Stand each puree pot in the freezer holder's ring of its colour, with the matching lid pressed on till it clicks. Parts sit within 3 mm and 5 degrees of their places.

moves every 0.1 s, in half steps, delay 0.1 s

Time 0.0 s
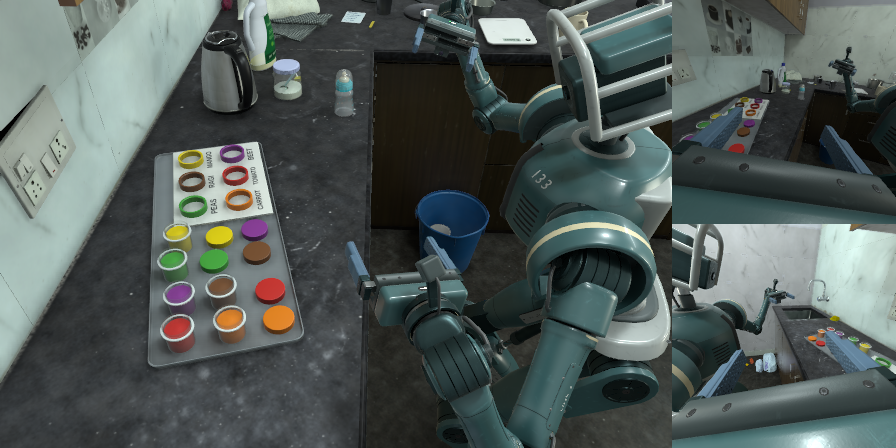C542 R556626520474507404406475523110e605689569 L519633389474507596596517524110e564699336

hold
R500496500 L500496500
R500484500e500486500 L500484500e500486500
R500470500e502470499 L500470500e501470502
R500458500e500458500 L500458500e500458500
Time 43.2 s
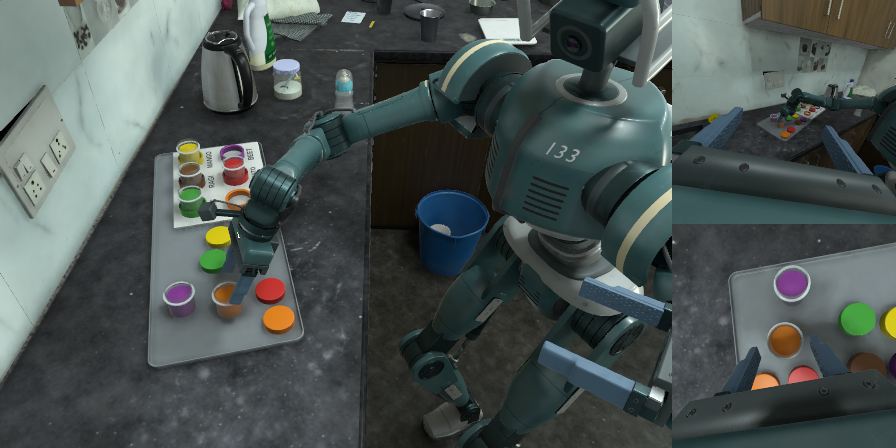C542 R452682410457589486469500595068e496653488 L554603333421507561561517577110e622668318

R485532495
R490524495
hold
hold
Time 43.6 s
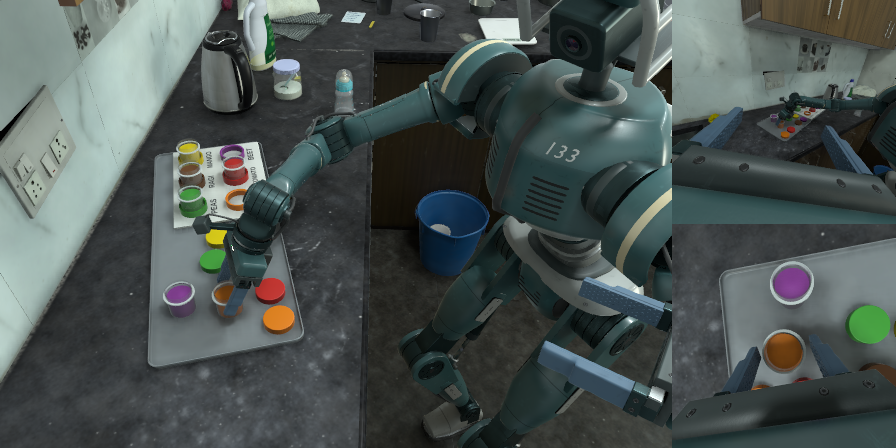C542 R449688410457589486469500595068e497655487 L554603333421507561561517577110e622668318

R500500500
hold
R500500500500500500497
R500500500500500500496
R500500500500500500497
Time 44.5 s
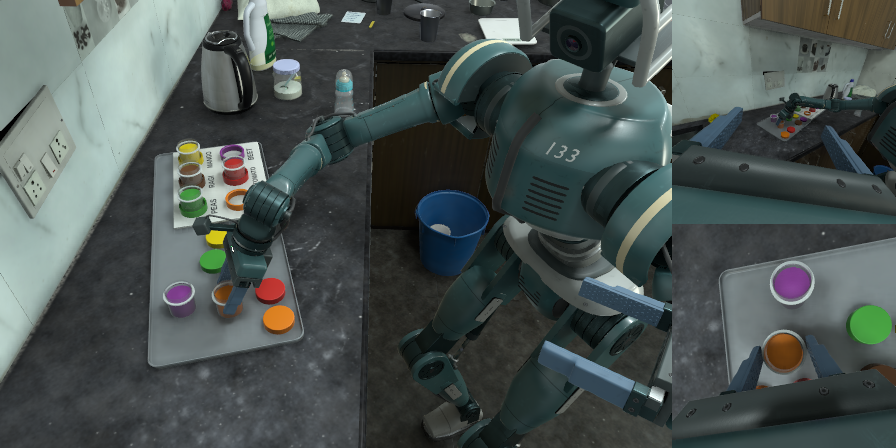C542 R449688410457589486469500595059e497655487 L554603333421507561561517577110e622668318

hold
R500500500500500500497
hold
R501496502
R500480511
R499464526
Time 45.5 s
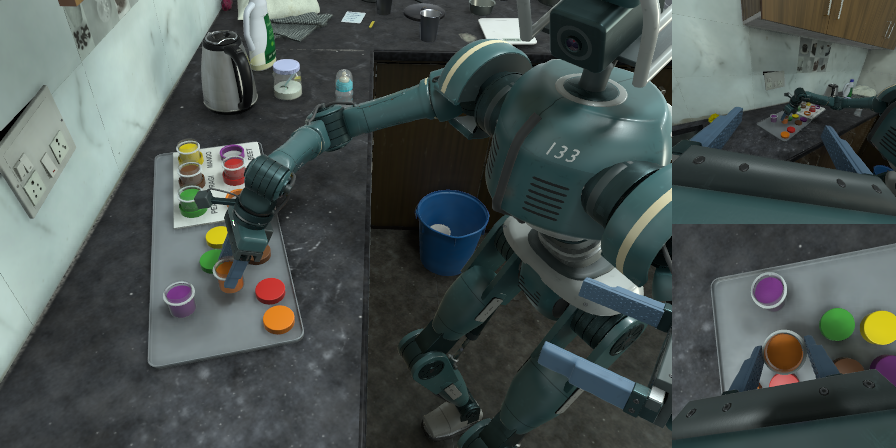C542 R449681421457589486470500595056e497652498 L554603333421507561561517577110e622668318

R499486612500502500500
R501488611500502500500
R501486611500502500500
R501486611500504500500
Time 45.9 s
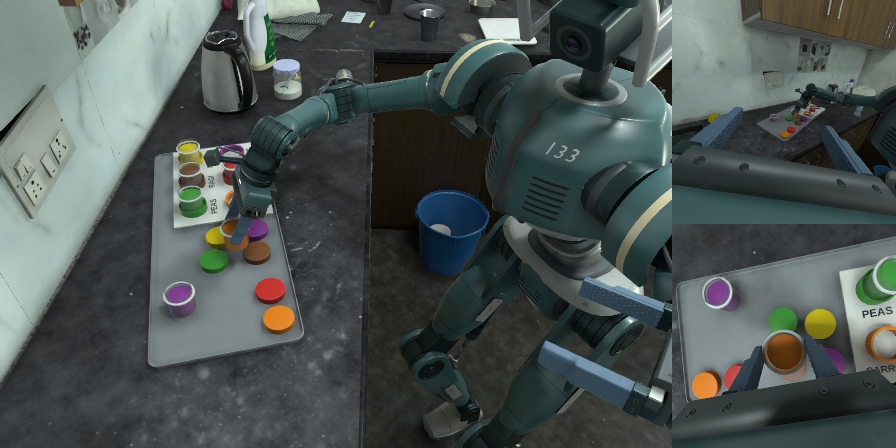C542 R449678446456589486471500596056e503649519 L554603333421507561561517577110e622668318

R499486612
R499486612500502500500
R499490608
R500498599500502500500
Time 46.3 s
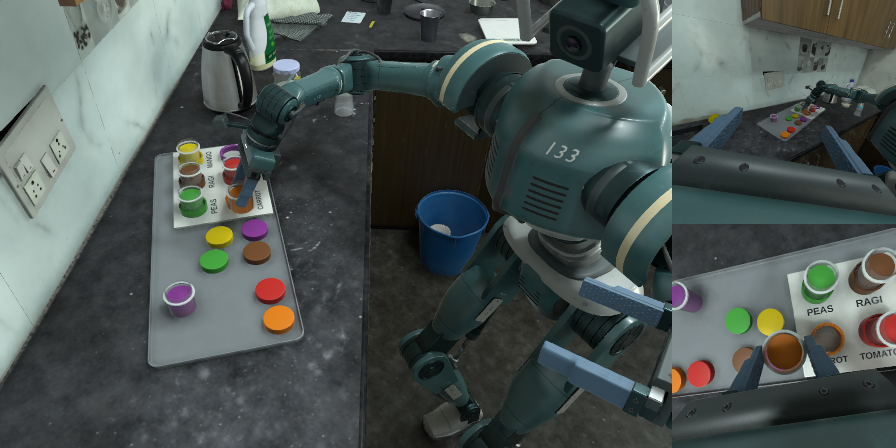C542 R449675470456589487473501596056e514640539 L554603333421507561561517577110e622668318

R500512573
R500522543
R500518517
R500506504
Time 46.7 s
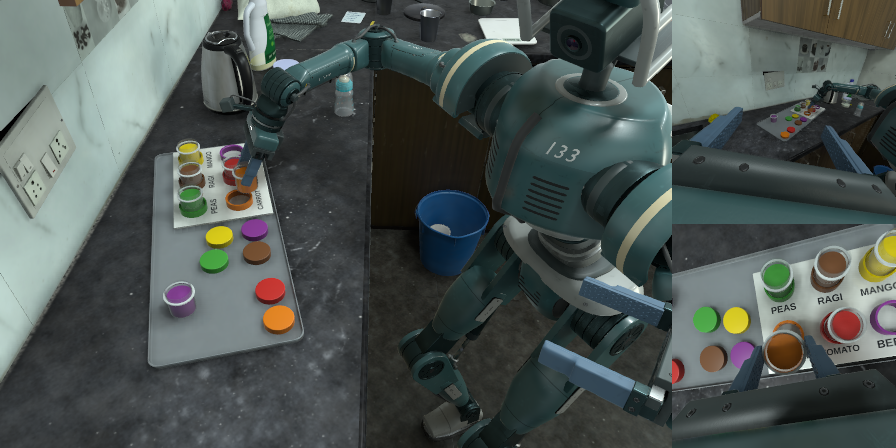C542 R449677486456589487474501597056e524632548 L555603333421507561561517577110e622668318

hold
hold
R485506495500502500500
R470512490502502499500
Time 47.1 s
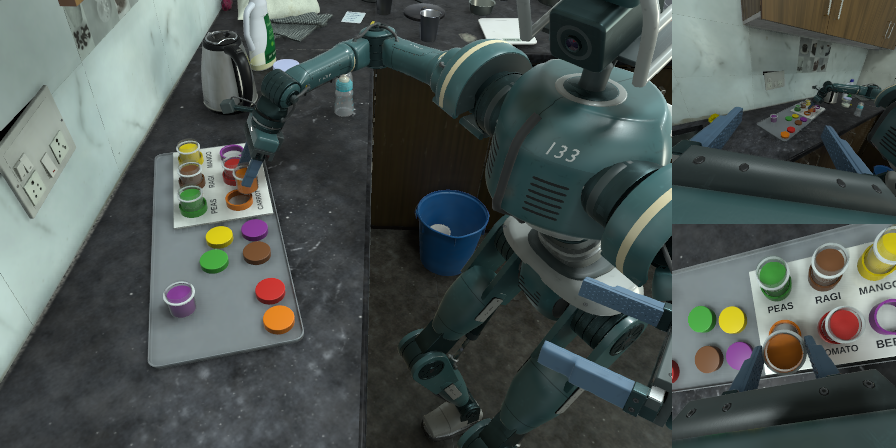C542 R449678487456589488474501597056e524632549 L554603333421507561561517577110e622668318

R473518491
R483520494
R490522497
R496526500
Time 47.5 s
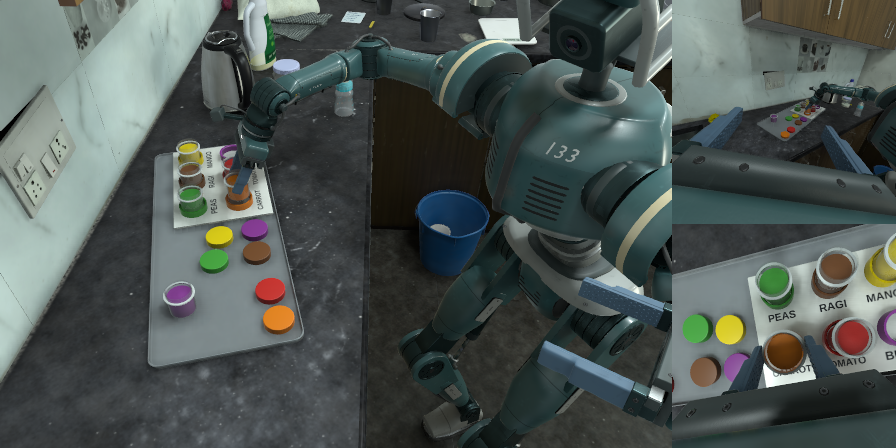C542 R443682485456589489475500597056e520637545 L554603333421507561561517577110e622668318

R500526500
R503522501
R500510500
hold
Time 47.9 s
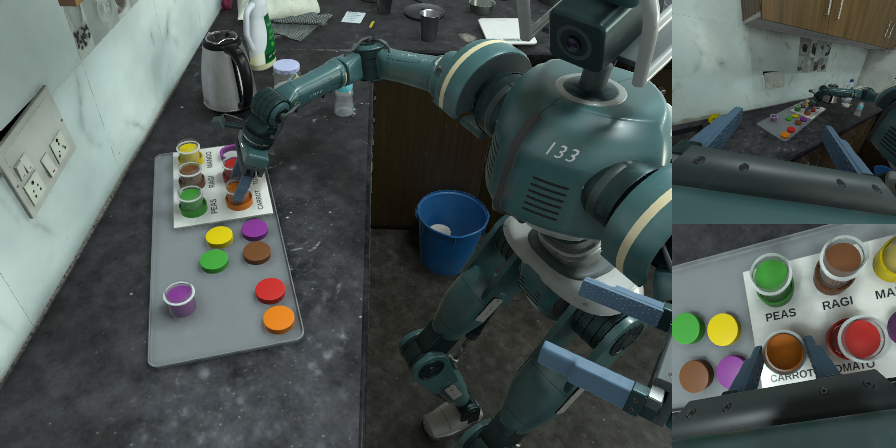C542 R443687485456589488475500597056e520638545 L554603333421507561561517577110e622668318

hold
R500500500500500500513
hold
hold
hold
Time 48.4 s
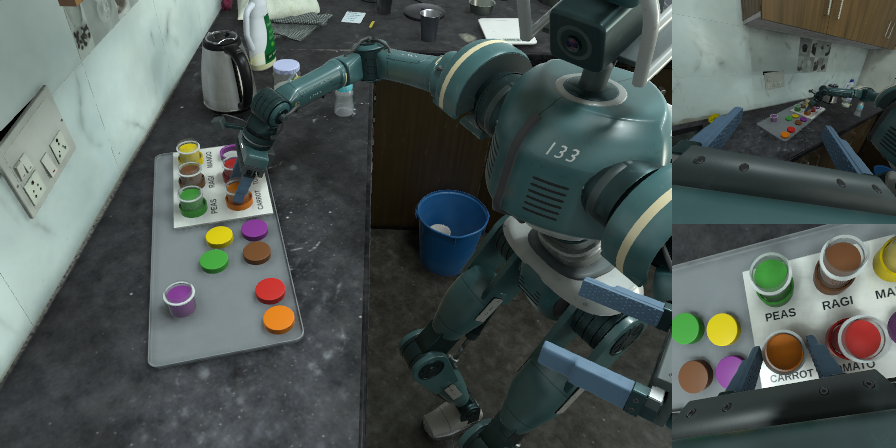C542 R443687485456589489475500597066e520638545 L554603333421507561561517577110e622668318

R505490502
R514470503
R521448494
R524434473
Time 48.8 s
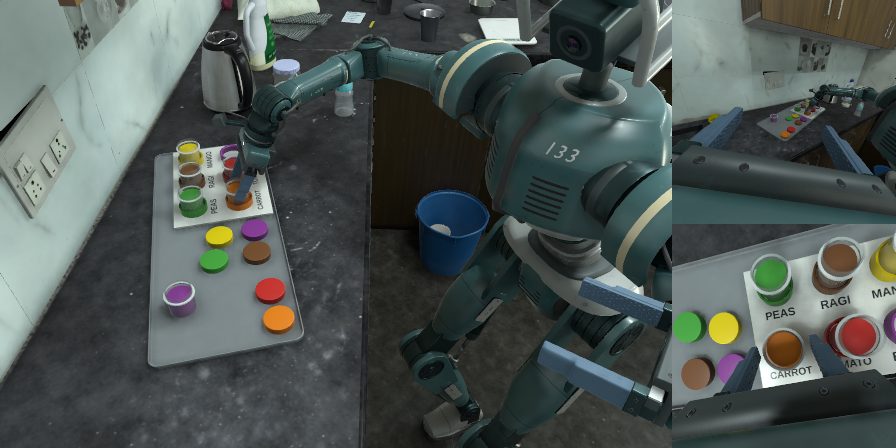C542 R445684485456589489475500597069e521637546 L554603333421507561561517577110e622668318

R515440445
R499464415500502500500
R486488398
R480500394
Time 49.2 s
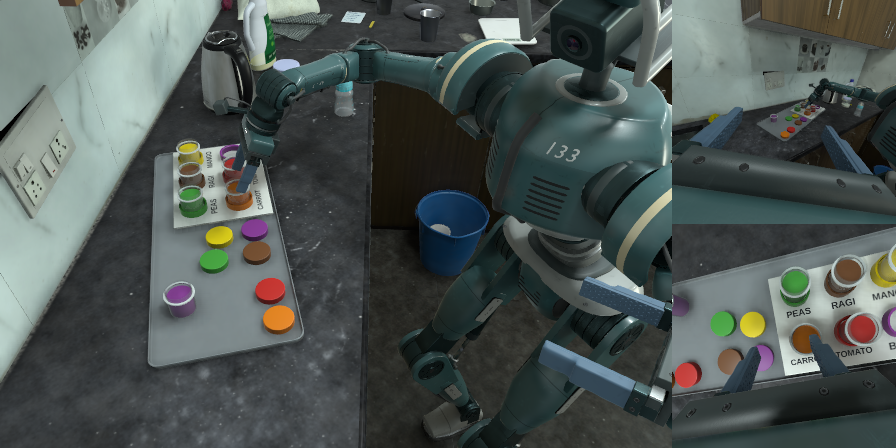C542 R448672474456589489475500597069e515639540 L555603333421507561561517577110e622668318

R478504395
R478506395499500503500
R478506395
R478504395499502503500
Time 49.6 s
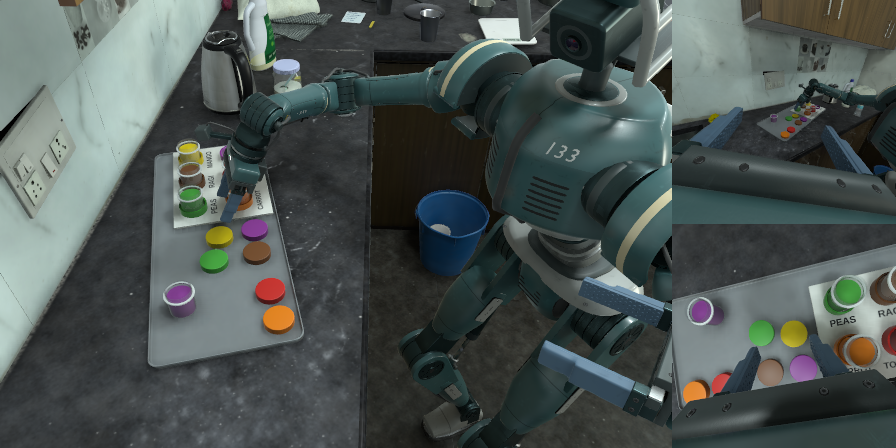C542 R443672451455589489476500597069e503647520 L554603333421507561561517577110e622668318

R478504395
R478506395
R475510398
R475512402
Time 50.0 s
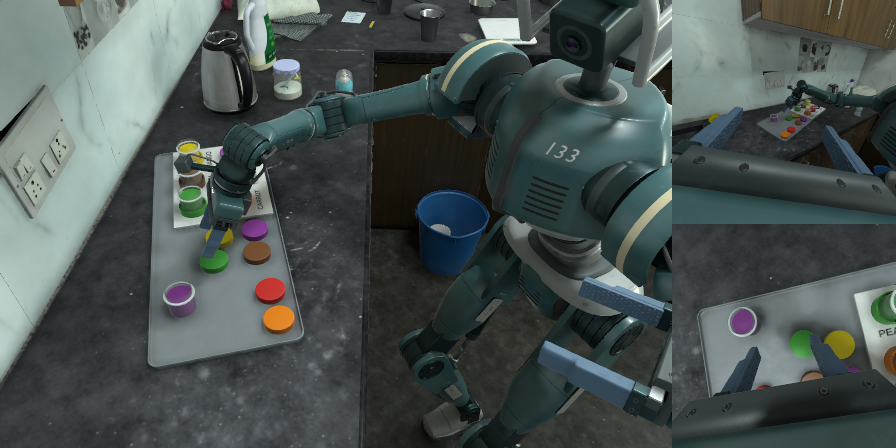C542 R438673429454588489477500597069e495649498 L554603333421507561561517577110e622668318

R478518421
R479524450499502503500
R483522479
R492512495
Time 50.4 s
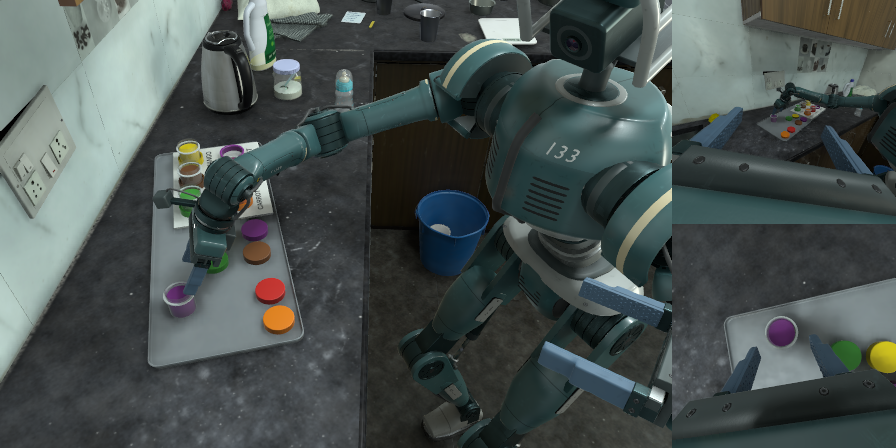C542 R433677412454588489477500597069e494648481 L554603332421507561561517577110e622668318

hold
hold
R494512500
R484526498500498500500
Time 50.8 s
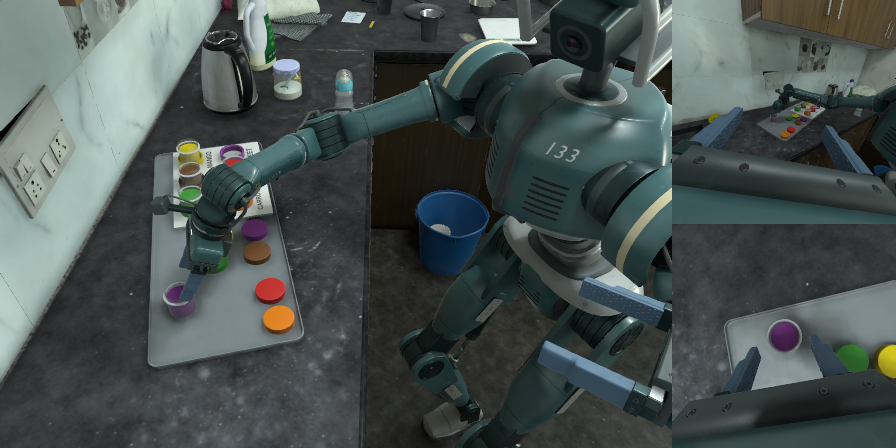C542 R432678411453588489477500597069e494648480 L554603333421507561561517577110e622668318

R480534497
R480534497
R486530497
R490522497
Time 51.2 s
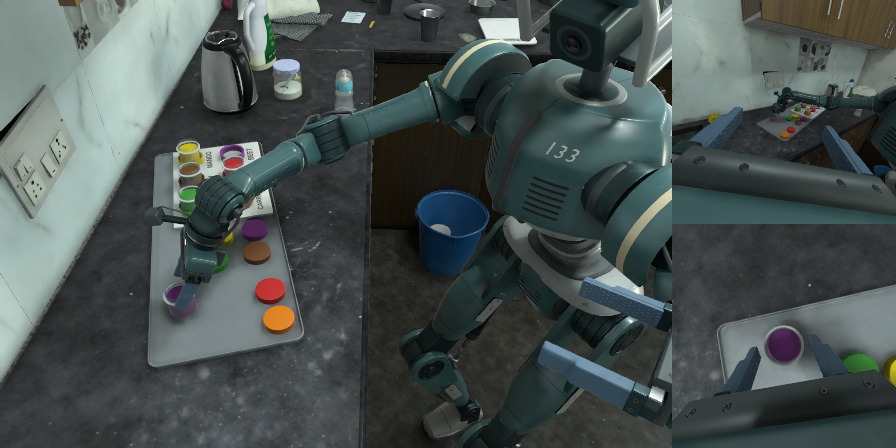C542 R428685410454588489477500597069e495649478 L554603333421507561561517577110e622668318

R495512498
R497504499
hold
hold
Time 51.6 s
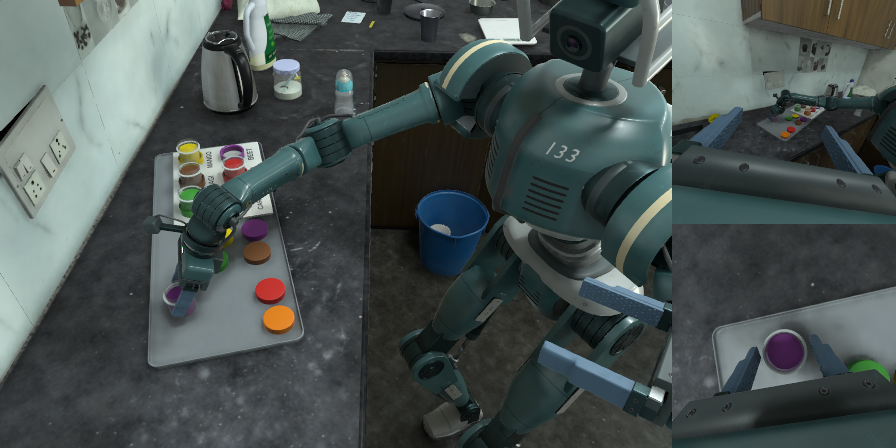C542 R426688410453588489477500597069e495650477 L554603333421507561561517577110e622668318

R501500502500500500497
R501500502500500500496
hold
R500500500500500500497
hold
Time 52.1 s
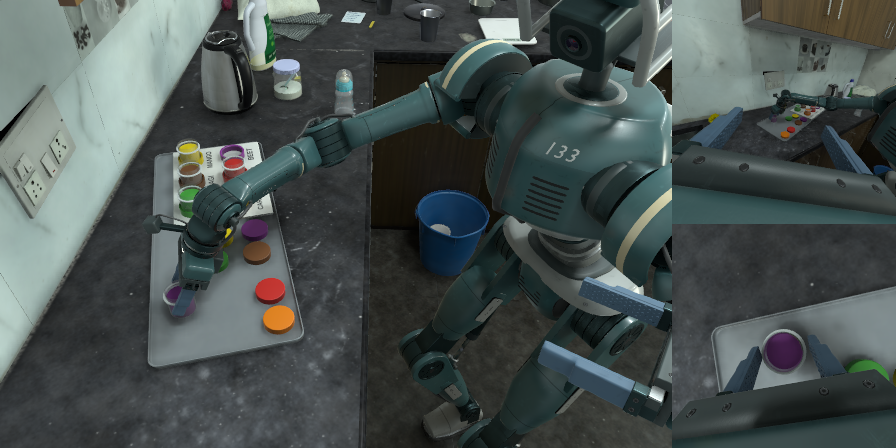C542 R426688410453588489476500597062e495650477 L554603333421507561561517577110e622668318

R500500500500500500497
hold
R500500500500500500497
hold
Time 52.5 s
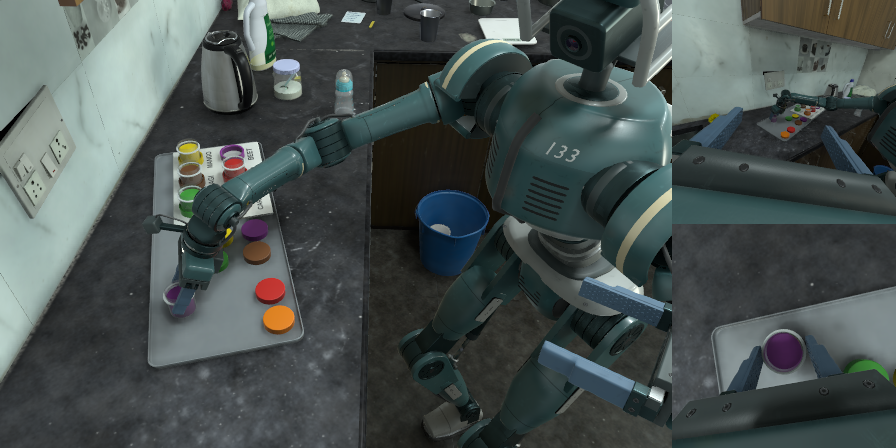C542 R426688410453588489476500597056e495650477 L554603333421507561561517577110e622668318

R500500500500500500497
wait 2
R500496500
R499478503500502500500
R500458511500504500500
R503448540500506500500
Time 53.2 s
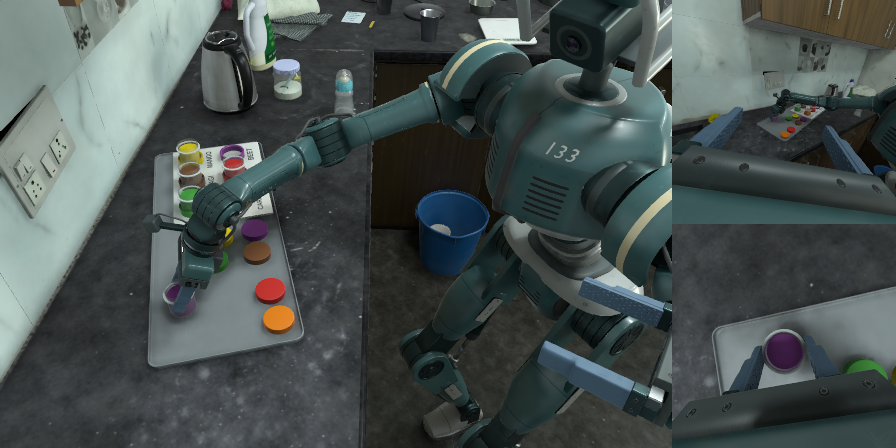C542 R426686410453588489477500597055e495649477 L554603333421507561561517577110e622668318

R506450571498506501500
R508462593498508501500
R510476603500508500500
R509484606502508499500
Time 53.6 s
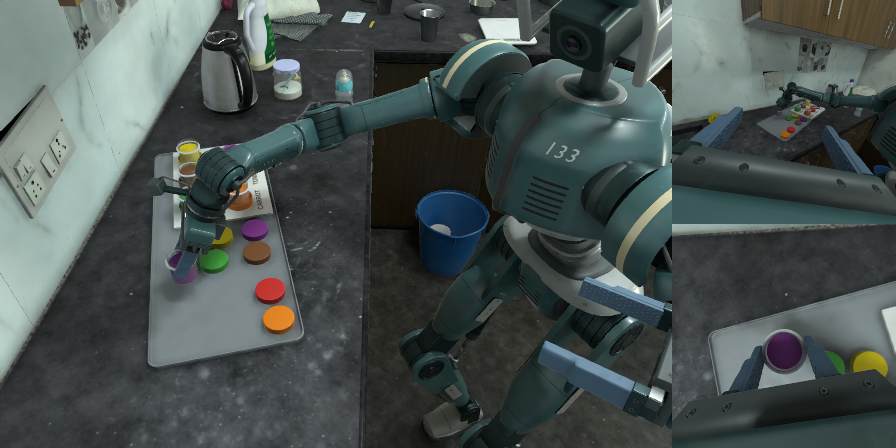C542 R428676424452587491482500598055e494647490 L554603333421507561561517577110e622668318

R509486606502508499500
R509486606500508500500
R510486608500510500500
R510486608500510500500
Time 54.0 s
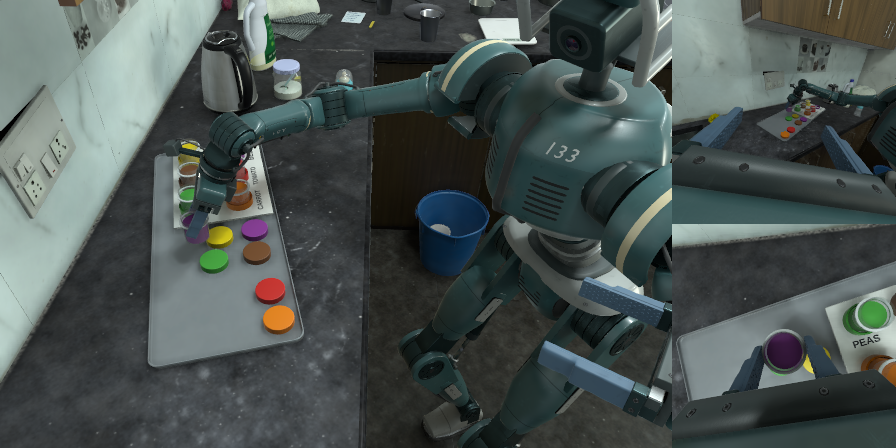C542 R430673447452587494488500599055e498647509 L554603333421507561561517577110e622668318

R511486605500510500500
R511486605499510498500
R509486606499510498500
R509484606500508500500
